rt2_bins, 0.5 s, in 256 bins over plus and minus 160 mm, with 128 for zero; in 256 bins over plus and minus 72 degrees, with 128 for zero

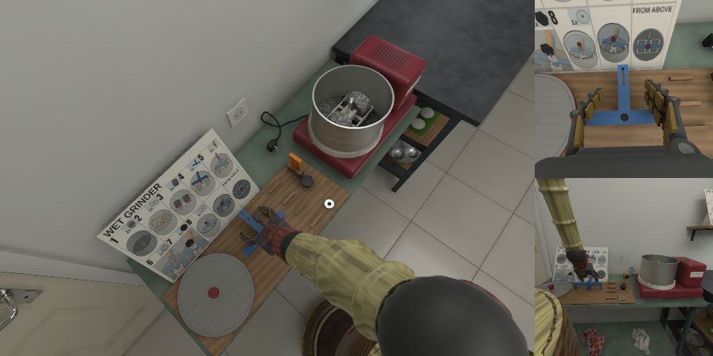R 601 39 72, 63 10 -77, 16 -99 0, 84. Base. Camera 345 84 951, 36 -18 -91, -63 -77 -10

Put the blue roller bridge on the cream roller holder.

0 129 129 127 128 128 128 168 128 128 128
